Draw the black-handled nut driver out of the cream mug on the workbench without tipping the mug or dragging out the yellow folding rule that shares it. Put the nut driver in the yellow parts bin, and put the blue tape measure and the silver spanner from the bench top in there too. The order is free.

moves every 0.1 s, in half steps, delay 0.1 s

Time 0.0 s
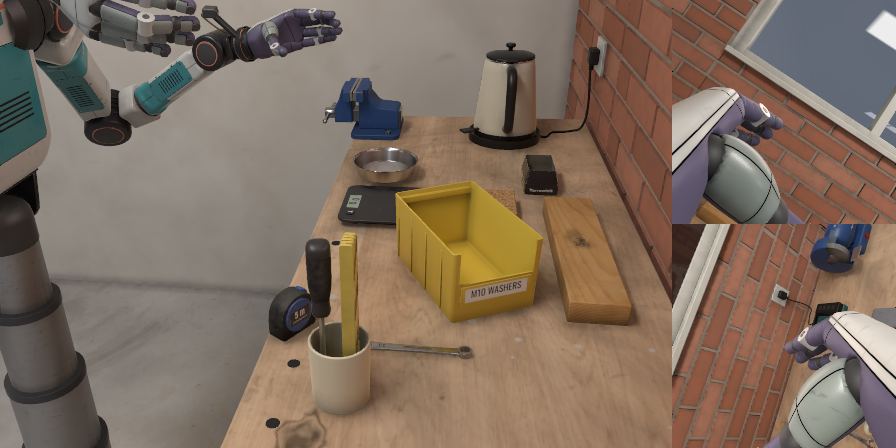C527 R459518425592509537530544415093t515490622i521603619m504605623r487605619l472601598e384552370 L486558553555504416422538451093t515510622i521397619m504395623r487394619l472399598e374608602

hold
R500502500 L500502500
R500512500e499512498 L500512500e500516496
R500524500e499522498 L500526500e502532492
R500536500e499532498 L500536500e502544492
R502544499e495536496 L500544500e499546494
R502552499e494542497 L500550500e495546496
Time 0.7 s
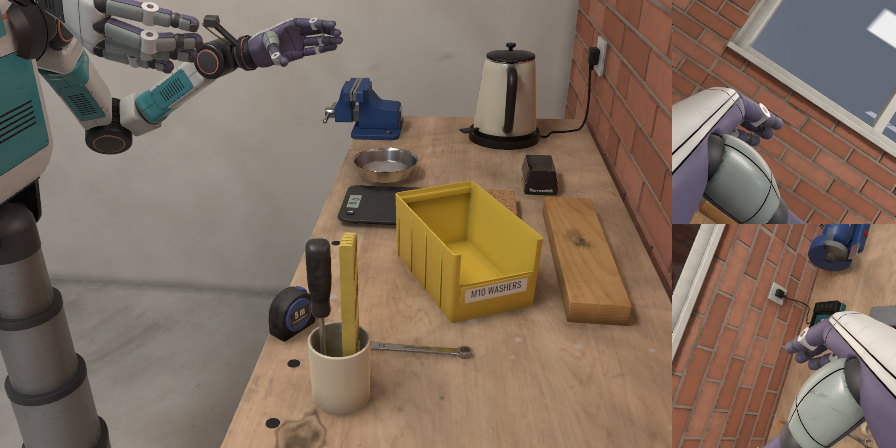C527 R460523425592509537530544415093t515490622i521603619m504605623r487605619l472601598e383557370 L486564553555504416422538451093t515510622i521397619m504395623r487394619l472399598e374614600

R503552498501500502500e498544497 L500548500e495544496
R504548500e502542499 L500544500e498542497
R504542500e504540500 L498538501e501542497
R504542500499500503500e507542501 L498538501e501544497
R506546499e507544501 L500540500e503544496
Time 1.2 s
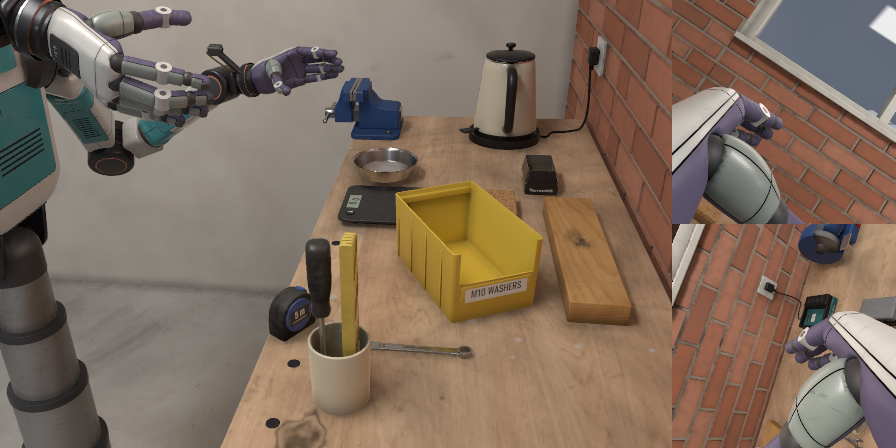C527 R461537424592510537529544415093t515490622i521603619m504605623r487605619l472601598e383568369 L486576553555504416422538451093t515510622i521397619m504395623r487394619l472399598e373626599

R506550499501500502500e504546500 L500540500e501542497
R506550499501500502500e503546498 L500540500e501542497
R506548499e504544500 L498538501e501542497
R508548498499500503500e504544500 L500540500e501542497
R506548499e506542499 L500538500e501542497
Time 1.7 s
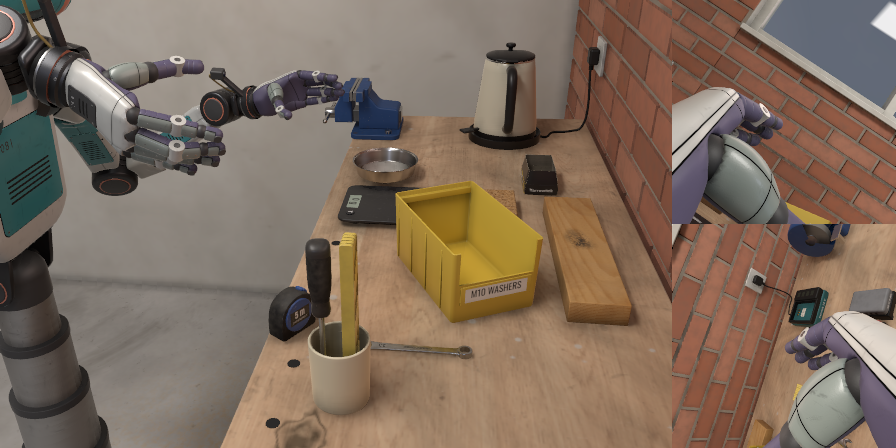C527 R463550424592511537529545415093t515490622i521603619m504605623r487605619l472601598e384581369 L486588553555504416422538451093t515510622i521397619m504395623r487394619l472399598e373638599

R507548501501500502500e506544499 L499538498e501542497
R509548500502500503500e507544501 L497538499e501542497
R508546498e509544500 L498536501e503542496
R506538499499500503500e512540500 L500528500e507544496
R504526500e512530500 L500518500e510534497
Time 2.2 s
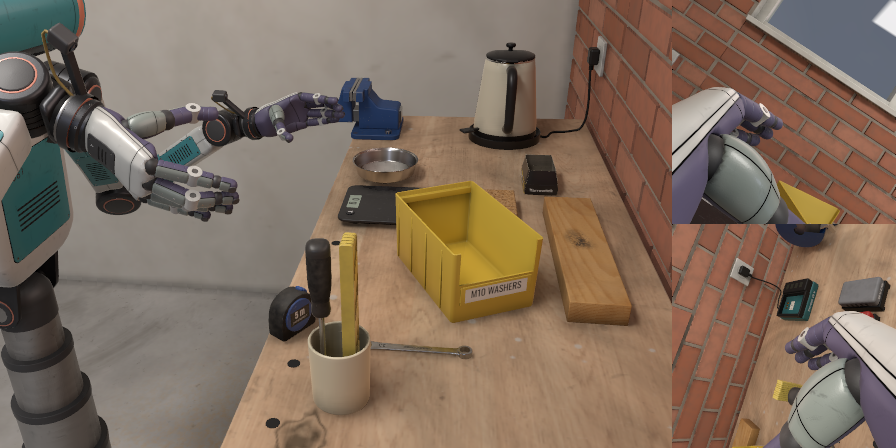C527 R465564424592514537527546416093t515490622i521603619m504605623r487605619l472601598e386593369 L486598553555504416422538451093t515510622i521397619m504395623r487394619l472399598e373650598

Re507514501 L498506501e505518497
hold
hold
hold
hold
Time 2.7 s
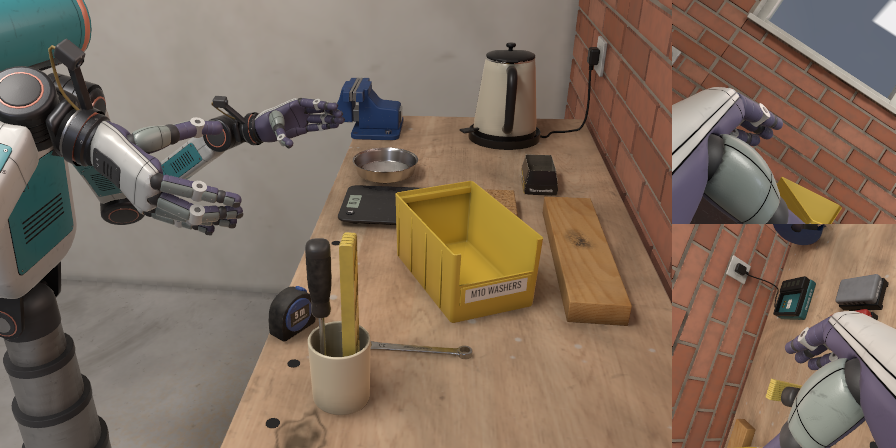C527 R465567423592514537527546416093t515490622i521603619m504605623r487605619l472601598e388596369 L486600553555504416422539451093t515510622i521397619m504395623r487394619l472399598e375654597

hold
Li499500500m500505501r500501500
Li497500500m500526499r500518503l500506503
Li496500500m501554484r501548496l501526507
Li495500500m502559468r502563476l507555495
Lm502541466r503553462l509559475
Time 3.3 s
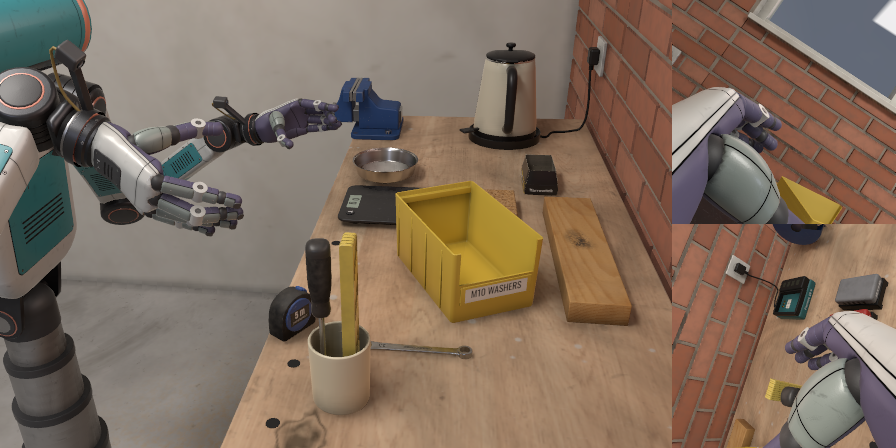C527 R466567423592515537527546416093t515490622i521603619m504605623r487605619l472601598e387596369 L486601553555504416422538451086t515510622i519397619m504422622r488414622l472407602e375654597

Lr503529463l508541467
Lm501505490r501509482l504516477
Lr501503494l503504489
L501500497t500498500i500501501r500501495l502502495
L503504489505504497500t500495500i500504501l501501497
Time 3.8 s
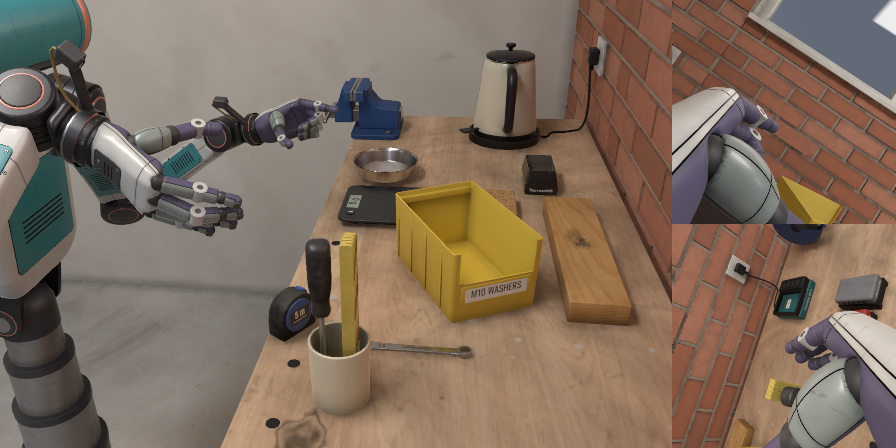C527 R466567423592515537527546416093t515490622i521603619m504605623r487605619l472601598e387596369 L486601553555504416422538451065t515510622i515397619m506463587r491468583l481466574e375654597

L508510477513510495500t500491500i500507502
L513516465519516494500t500490500i500509503
L516518454523518492500t500490499i500508502
L518518446525520488500t500490493i500508499
L519520444525522488500t500489487i500509492
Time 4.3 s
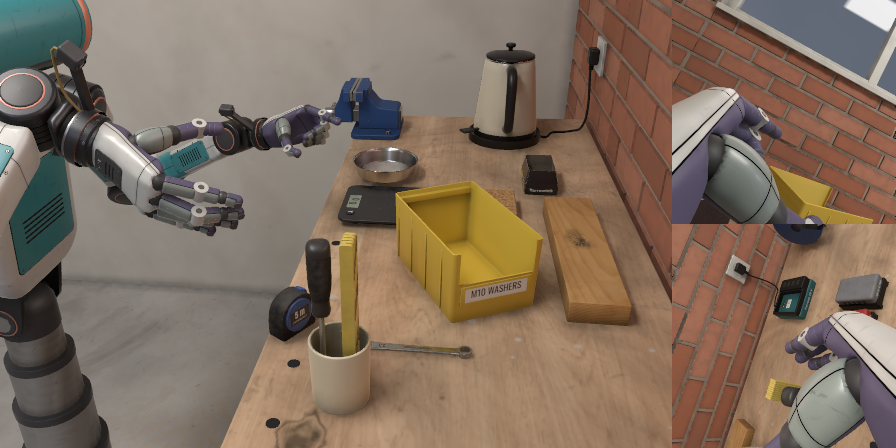C527 R466567424592515537527546416093t515490622i521603619m504605623r487605619l472601598e388596369 L488604545546513412420548464049t515499622i515406621m506463587r491468579l482468570e379645607

R496498500 L514518444526522490500t500491487i500510487
L513516445528520489500t501491490i501510485
R504502503 L515516448526520490500t501491494i501510490
L515514453525518491500t501490496i501510496
L511510459523516492500t501493498i501504499
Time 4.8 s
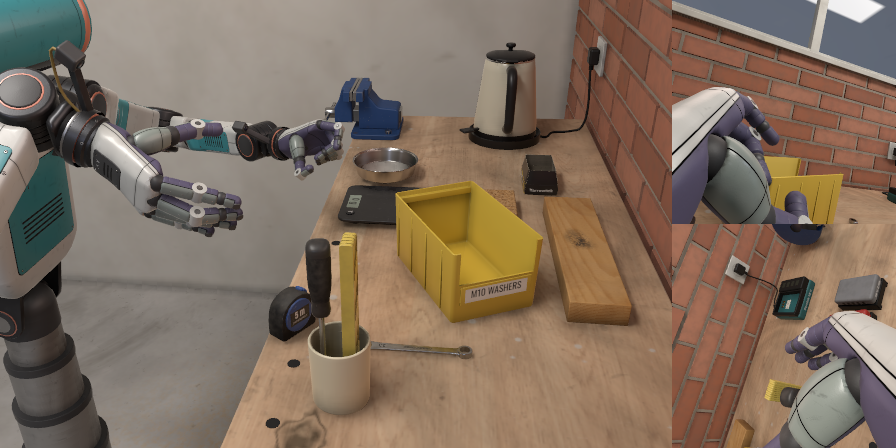C527 R466567423592515537527546416093t515490622i521603619m504605623r487605619l472601598e387597369 L492610529530531410422562495025t516483607i516422606m506463587r491468579l482468570e397620622

L509510463521516493500t501492498i501507498m500501498r500501497l501500499e557442500
L513510463519516494500t500500499i500502500m499500500r500500499l501500500e552456494
L513510458517514493500t500498499i500504500e553464489
L510510460517514493500t500497499i501505499m500500499r500500499l501500500e550464488
R500498500 L511512462519514494500t500502500i500501500m501500500r500500499l500500501e550466483
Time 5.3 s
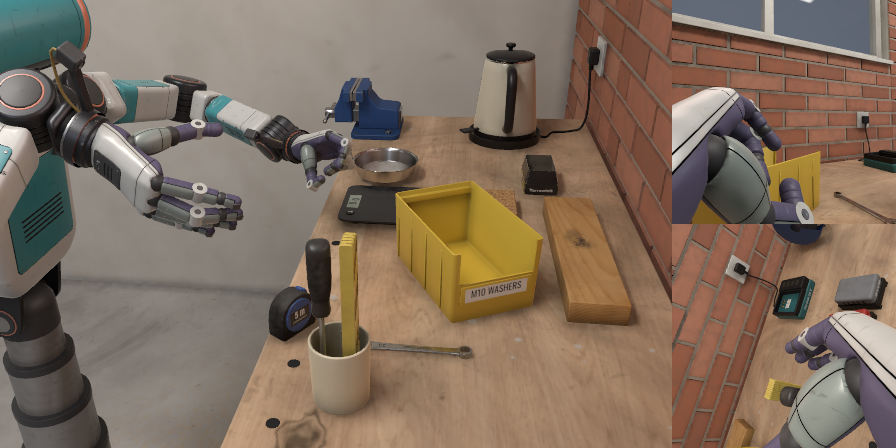C527 R465567423592515537527546416093t515490622i521603619m504605623r487605619l472601598e387596369 L495614519521545413428567517013t517475604i517429605m506464586r491469578l482468570e412605622

L515512457521516493500t500500501i500501500m500500501r501500500e555464479
L516514450523518492500r501500500e559460474
R498500501 L515516448525520491500r500501500e562458468
L518518446526520490500r499500500e564450462
L521520443528520489500i500499500
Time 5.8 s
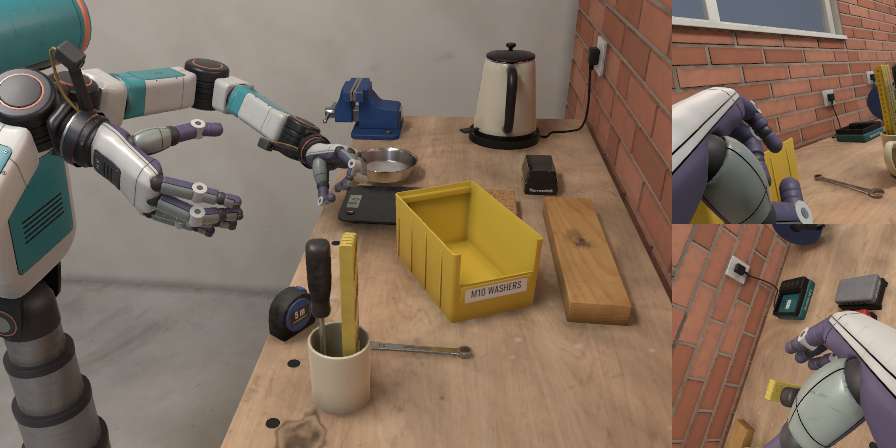C527 R465567423592515537527546416093t515490622i521603619m504605623r487605619l472601598e387596369 L499618507512560421438566542011t517474604i518432605m506464587r492469578l482468570e427595616

L521520440528520489500
L520520441528522489500
L522522442528522489500
L521522440528520489500
L520522438528520489500
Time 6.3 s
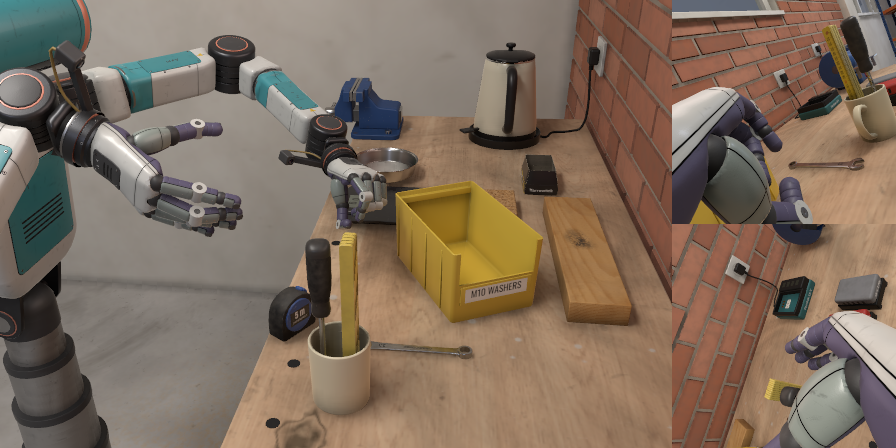C527 R465567424592515537527546416093t515490622i521603619m504605623r487605619l472601598e387596369 L504625491505578437456558569011t517474604i518431605m506464587r491469579l482468570e445581599

L521522440528522489500
L523522439528522489500
L522524437527520487500
L522524437525520488500
L520524438526520490500
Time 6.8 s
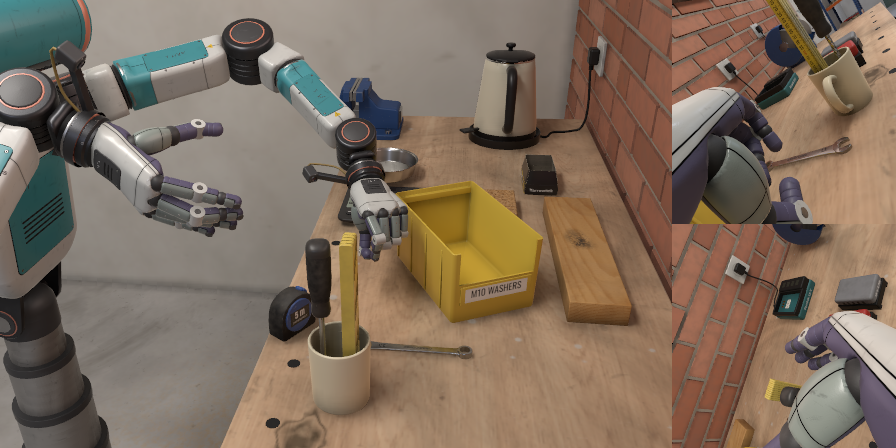C527 R466567423592515537527546416093t515490622i521603619m504605623r487605619l472601598e387596369 L510632475504591459478541588011t517474604i518431605m506464587r491469579l482468570e458570574

L521526440528520489500
R499498498 L522528437527522487500
Re497498499 L522528437527522487500e509520389
L520528441526520490500e503532395
R498500501 L519526444524518489500e501544399
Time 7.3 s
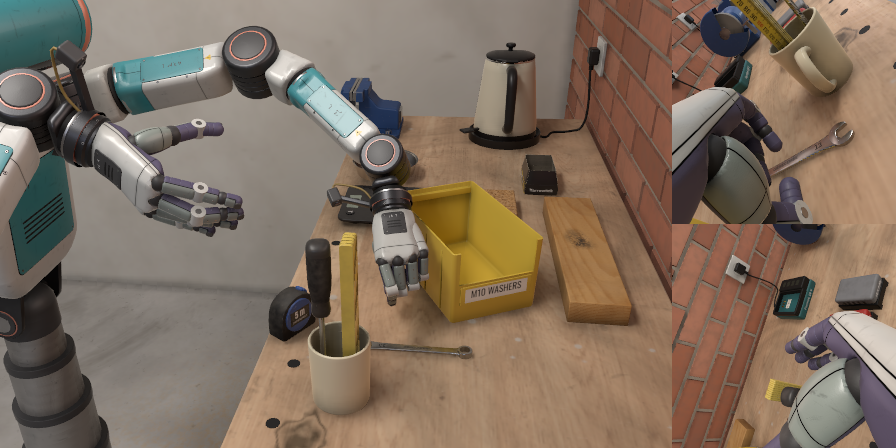C527 R466567423592515537527546416093t515490622i521603619m504605623r487605619l472601598e387596369 L517640459508598482500518598011t517474604i518431605m506464587r491469579l482468570e462570545

R500500500 L517526449522516490500e494554407
L515522462517512493500e488556422
L511518478509506495500
L505508493503502496500
hold
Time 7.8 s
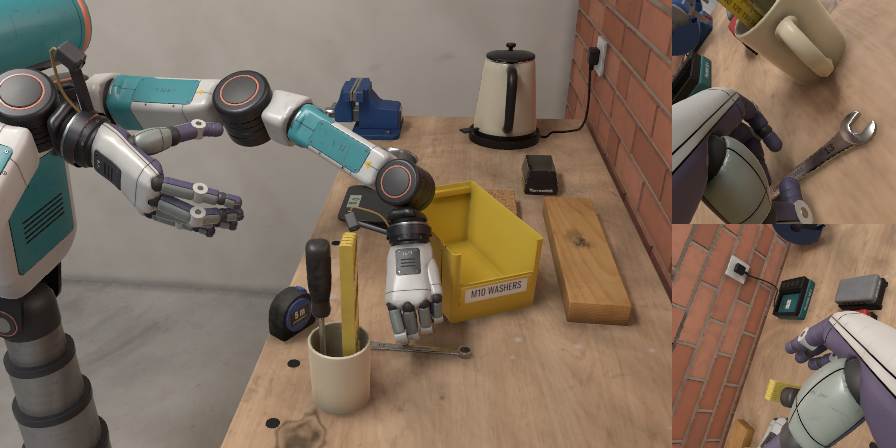C527 R466567423592515537527546416093t515490622i521603619m504605623r487605619l472601598e387596369 L521647448513599498514501599011t517474604i518431605m506464587r491469579l482468570e460582522

hold
L500498500500500500500
R496498500
hold
L501500502
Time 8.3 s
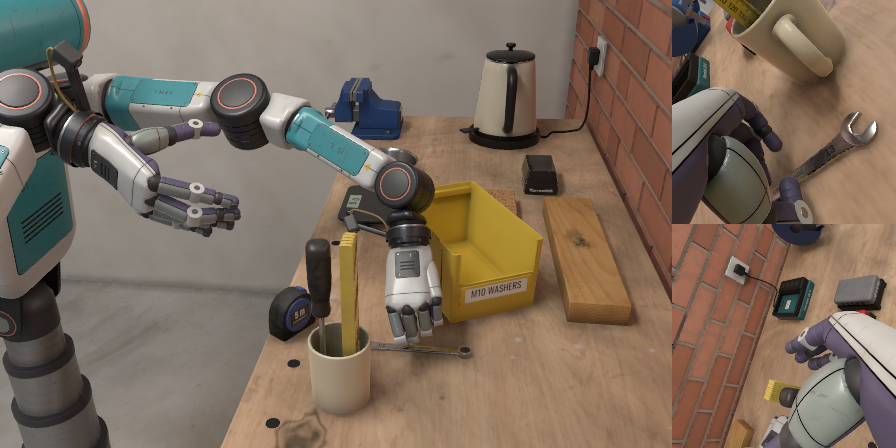C527 R465567423592514537527546416093t515490622i521603619m504605623r487605619l472601598e386596369 L521647447514599498514500599011t517474604i518431605m506464587r491469579l482468570e460583521

L501498502
R499498503
hold
hold
R497500499
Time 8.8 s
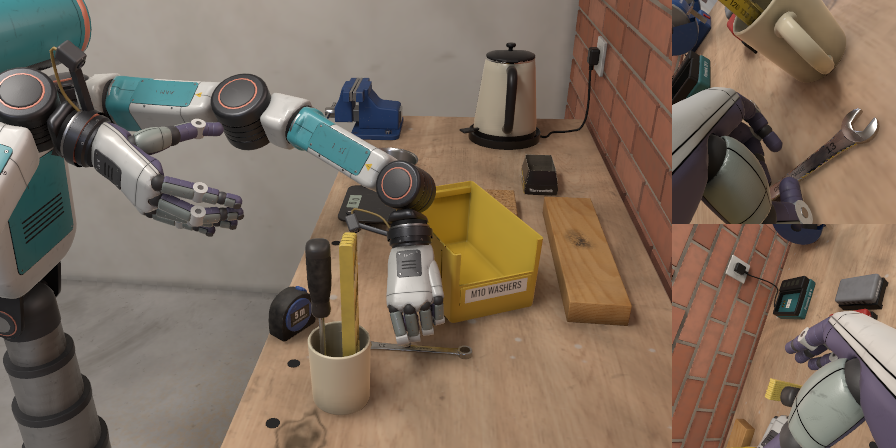C527 R466567423592515537527546416093t515490622i521603619m504605623r487605619l472601598e387596369 L521647448514599498514500599011t517474604i518431605m506464587r491469579l482468570e460583521

L496498500
hold
hold
hold
L498514501500504500500
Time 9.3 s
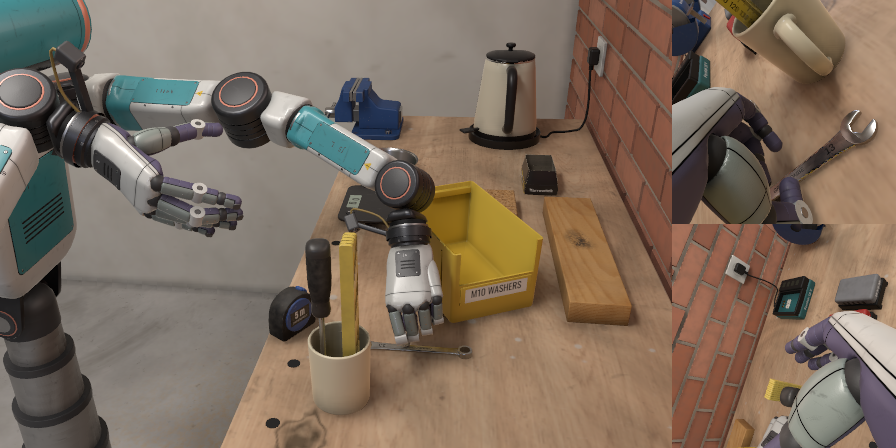C527 R466567423592515537527546416093t515490622i521603619m504605623r487605619l472601598e387596369 L521647448514599498514500599011t517474604i518431605m506464587r491469579l482468570e460582522

L498528501500506500500
L498530501500506500500e498534492
L501520502e498528497
L501510502
hold
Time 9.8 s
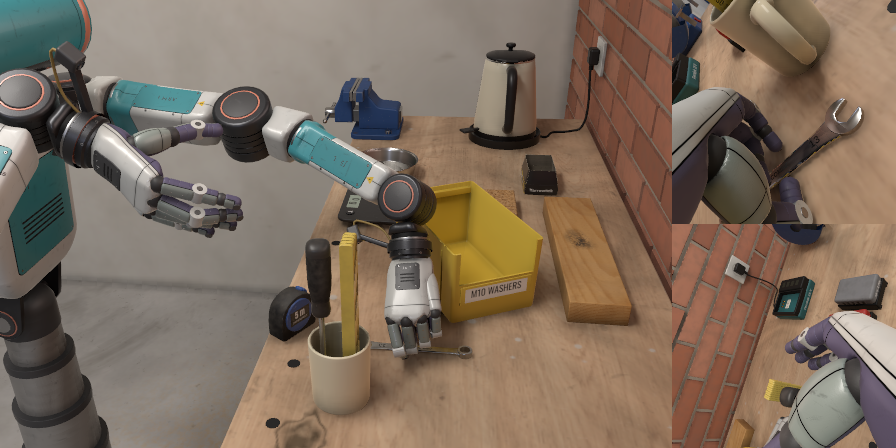C527 R465568423592515537527546416093t515490622i521603619m504605623r487605619l472601598e387596369 L521652448514599497518500598011t517474604i518431605m506464587r491469579l482468570e460589521

hold
hold
R498498501 Lt501498500i500501501
Lt500495499i500504500
L500502500
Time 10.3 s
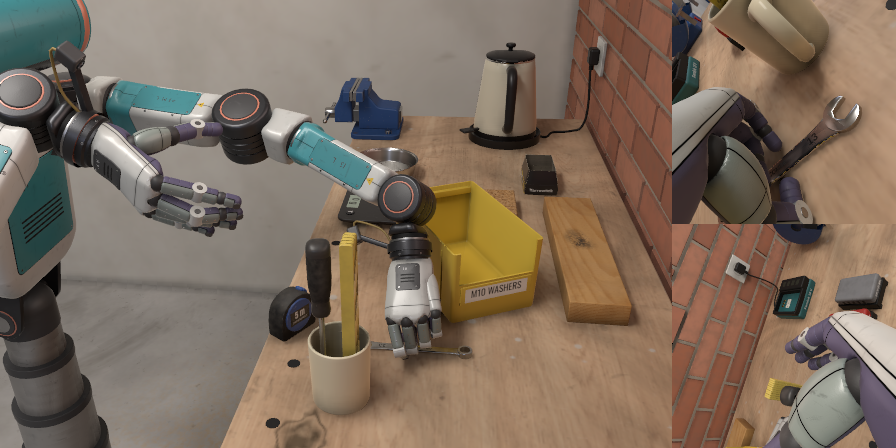C527 R465567424592515537527546416093t515490622i521603619m504605623r487605619l472601598e387596369 L521652448514599497518500598011t517474604i518431605m506464587r491469579l482468570e459589520

Lt500496500i500504500
Li500504500
Li500504500
Lt500498500i500504500
Lt500498500i501504500
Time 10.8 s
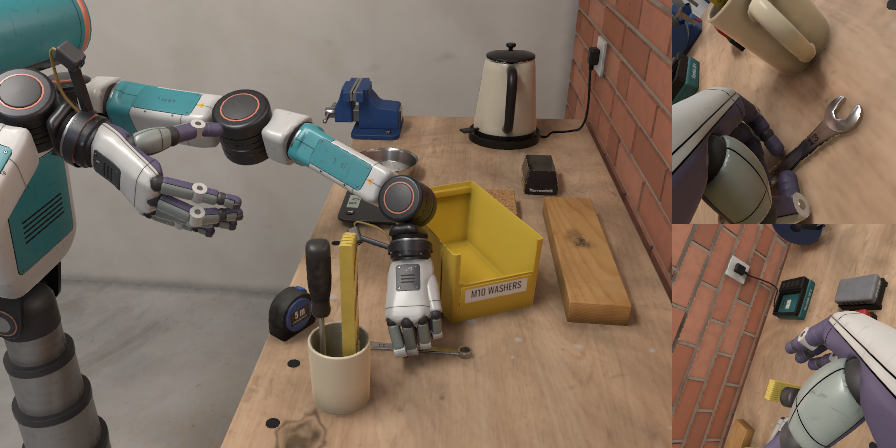C527 R466567423592515537527546416093t515490622i521603619m504605623r487605619l472601598e387596369 L521652448514599497518501598003t517468604i518437604m506464587r491469579l482468570e459589520

Lt500497500i501504500
L499500503t500497500i500505499
Lt500497500i500505499
Lt500501499i500501499
L500500500t501499498i501502498m500500498r500501498l501500499
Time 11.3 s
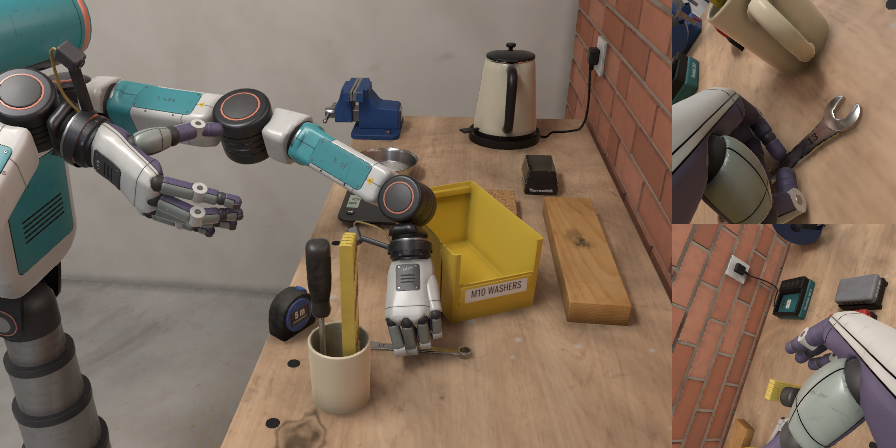C527 R466567423592515537527546416093t515490622i521603619m504605623r487605619l472601598e387596369 L521652448514599497518500598000t517465605i519441604m506464587r491469579l482468570e460589520

Lt501498498i501503498m501502496r501501496l501500497
Lt501496498i501504498m501502496l502501496
L500494500m500502496r500501496l502501496
L500490500t500496498m500501496r500501496l501501496
L500482500i500504499m500501496r500501496
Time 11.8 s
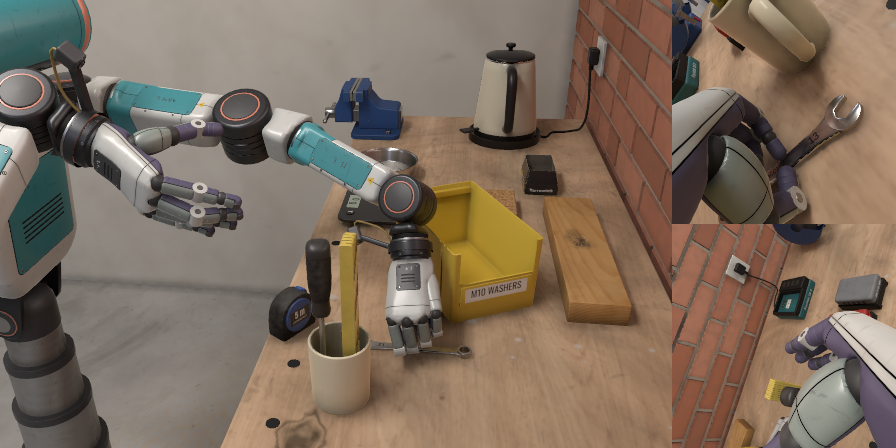C527 R466567423592515537527546416093t515490622i521603619m504605623r487605619l472601598e387596369 L521652448514599497518500598000t518464604i520442603m506466582r492470575l483469566e460589520

L498478501t499496498i500505498m500501496r500501496l501500498e503492510
L498472501t500495497i501506497m500501496r500501496l501500497e505490509
L500468500t500494497i502507496m500501496r500501496l501500497
L499466498i502508496m500501496r500501496l501500497
L497472499m500501496r500501496l501500497
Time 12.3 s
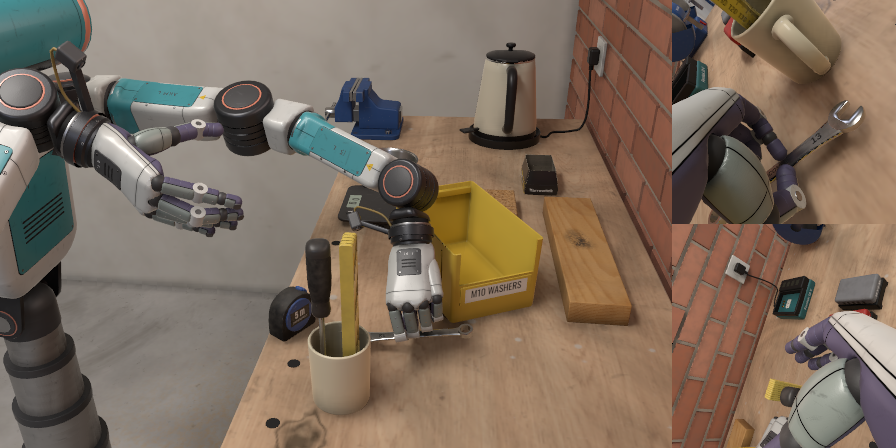C527 R466567423592515537527546416093t515490622i521603619m504605623r487605619l472601598e387596369 L521645448514599497518500598000t518463604i520442604m507467576r492471569l483469561e460586522

L498482501
Lm500500497r500500496l500500498
L498498501
hold
R500500500 L500500500i500507495m500500498r500499498
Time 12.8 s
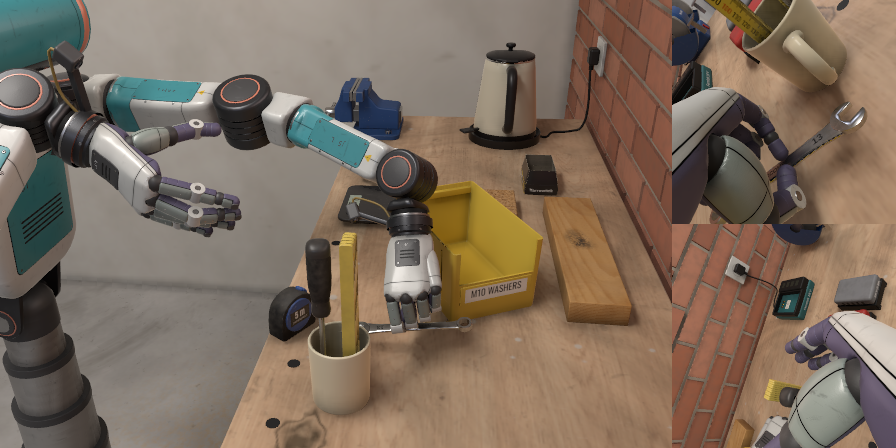C527 R465567423592514537527546416093t515490622i521603619m504605623r487605619l472601598e387596369 L521642448514599497518500598000t518463604i520443605m507468572r492472565l483470557e460583523

R503500501 L501500502
R501498502 L502500503
L505500504
hold
L497498499
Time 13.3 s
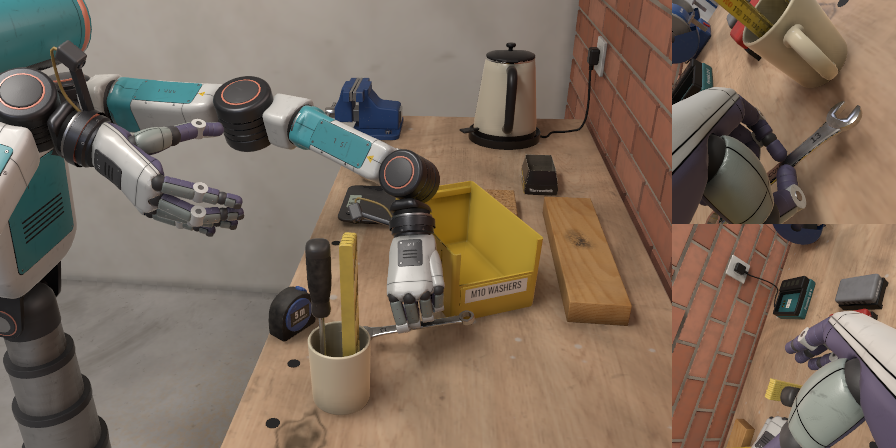C527 R466567424592515537527546416093t515490622i521603619m504605623r487605619l472601598e387596369 L522643448514599497518500598000t518463604i519443605m507468570r492471564l483470557e460584522

hold
hold
L499478503504506495500
L499456507509512491500
L502436515514518488500
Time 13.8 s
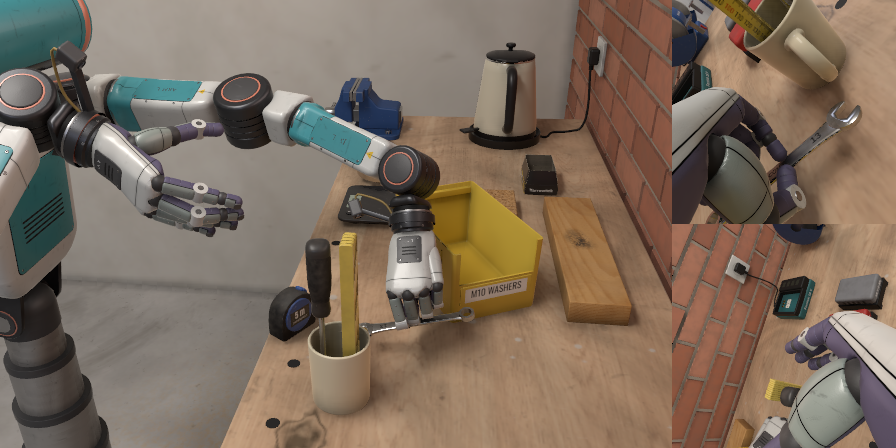C527 R466567423592515537527546416093t515490622i521603619m504605623r487605619l472601598e387596369 L522640449516599499521498598000t518463604i519443605m507468570r492471564l483470557e460583522

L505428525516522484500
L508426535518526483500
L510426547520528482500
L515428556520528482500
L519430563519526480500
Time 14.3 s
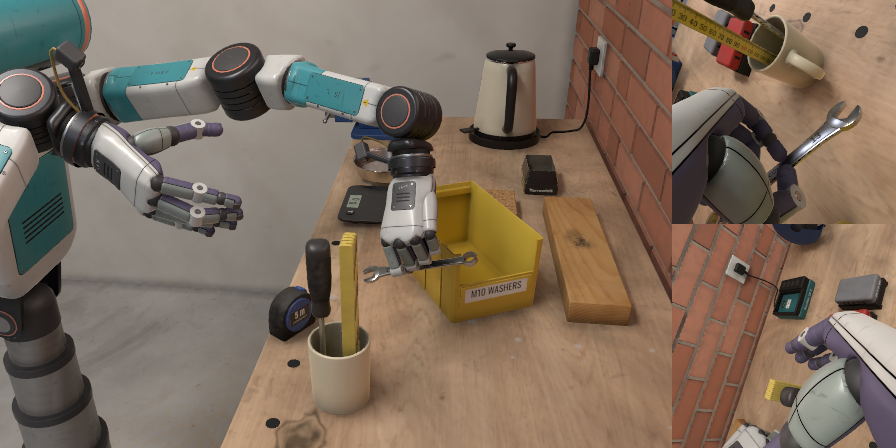C527 R466567423592515537527546416093t515490622i521603619m504605623r487605619l472601598e387596369 L525621458532594509540478589000t518463604i519443605m507468570r492471564l483470557e459570523

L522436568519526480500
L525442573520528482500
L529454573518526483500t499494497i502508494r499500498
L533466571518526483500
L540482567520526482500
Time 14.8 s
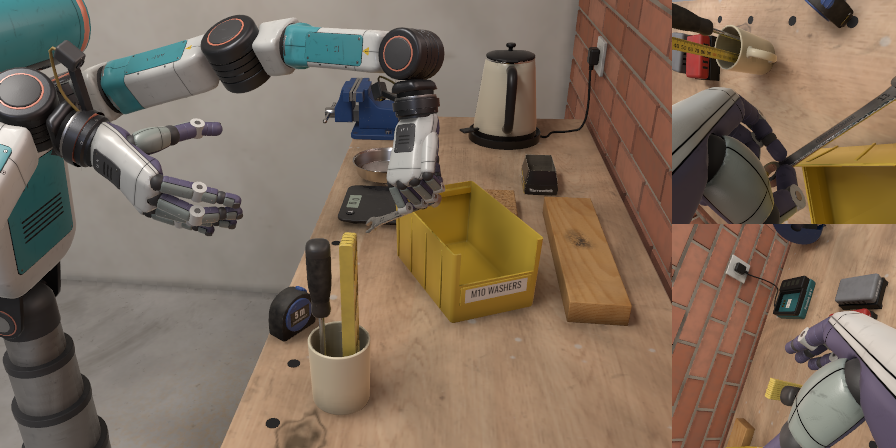C527 R465567424592514538527546416093t515490622i521603619m504605623r487605619l472601598e387596369 L533606477551585513555456571000t518462603i520444603m507468570r492471564l483470557e458561529

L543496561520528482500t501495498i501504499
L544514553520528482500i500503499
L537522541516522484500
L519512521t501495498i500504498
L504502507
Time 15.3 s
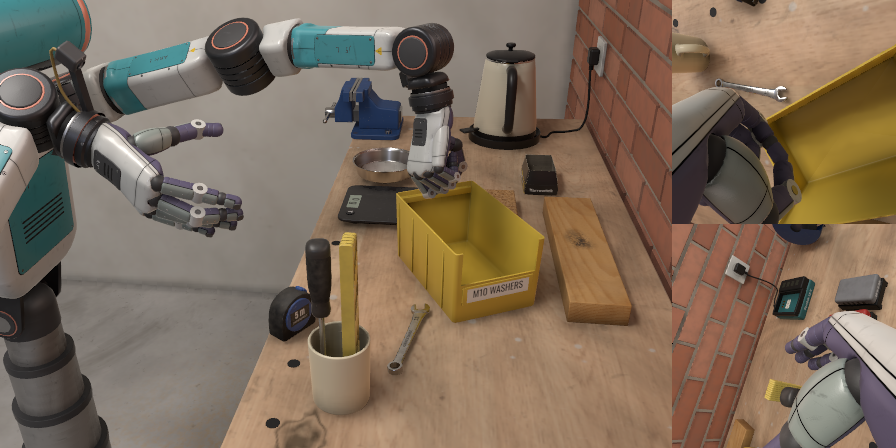C527 R466567423592515537527546416093t515490622i521603619m504605623r487605619l472601598e387596369 L544607491567574512560437549000t518459603i520448601m507468570r492471564l483470557e459562531

L498498501
Lt500498499i500502499m500500499r500500498l501499499
L500500500500500500500t500499500i500501500m500499501r500499499l500500501
L496500497502506499500t500502500i500498500m500500503r500499502l500500502
L492500493506514499500t500507502i499491502m500499506r499499506l500500508
L492498493509522500500t500512501i498485503m500497513r499498511l500499508
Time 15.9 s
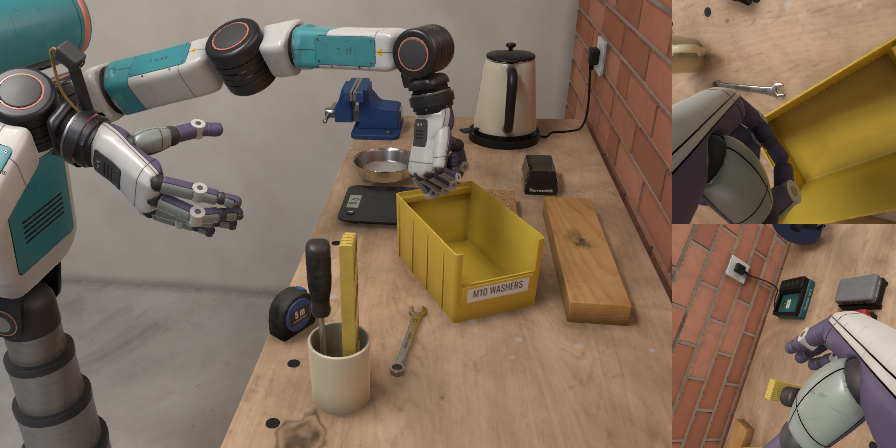C527 R466567423592515537527546416093t515490622i521603619m504605623r487605619l472601598e387596369 L544607491567573511561437548000t517460604i520448602m507468571r492471564l482469557e459562531

L491498491512530500500t500512500i498485503m500498509r499499508l500499508
L491500491513534499500t500509500m500499505r500498505
L489500492515536498500t500504500m500499503r500499503
L489500492515536498500m499498505r500499503l500499502
L490502490515534498500r500500502l500499502
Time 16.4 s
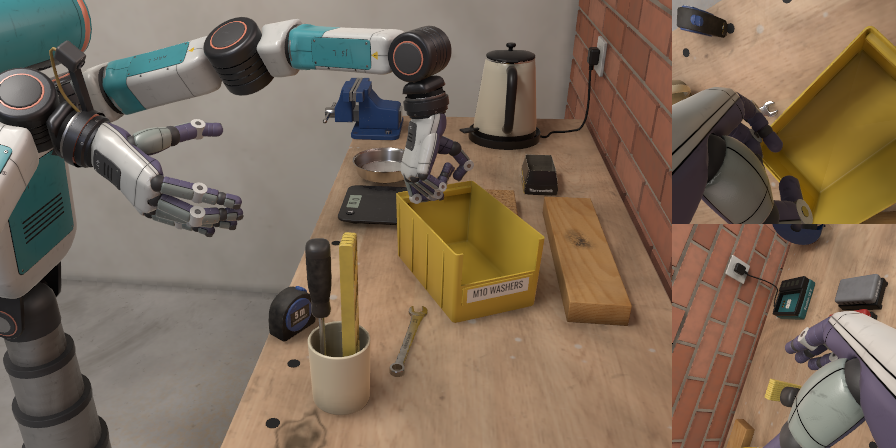C527 R466567423592515537527546416093t515490622i521603619m504605623r487605619l472601598e387596369 L542607489570572501570432522010t517473604i518431605m507466582r491469575l482469566e459561530

L489502488515534498500i500501500r500500502l500499504
L489500488513534499500
L488500491513534499500l500500502
L490502490515534498500
L489502488515534498500
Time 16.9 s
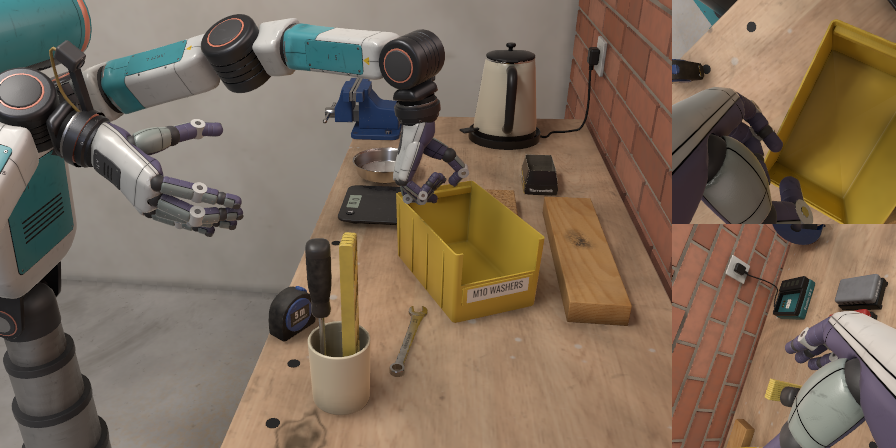C527 R466567423592515537527546416093t515490622i521603619m504605623r487605619l472601598e387596369 L539608485569572487571430489011t517474604i518431605m506464586r491468578l482468570e458560529

L486502487513536499500
L485500485513536499500
R500500500 L487504485513534499500
R503500501 L488506484515534498500
L487504485515534498500
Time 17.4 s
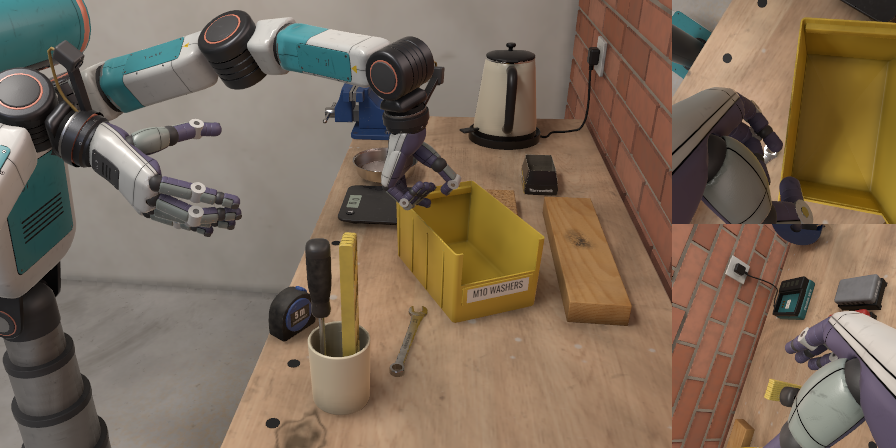C527 R465567423592515537527546416093t515490622i521603619m504605623r487605619l472601598e387596369 L536609481563573475561433457011t517474604i518431605m506464586r491468578l482468570e458559528

L486504483513534499500
L485506481513534499500
L484506479514534497500
L484506479513536499500
L485506481513536499500
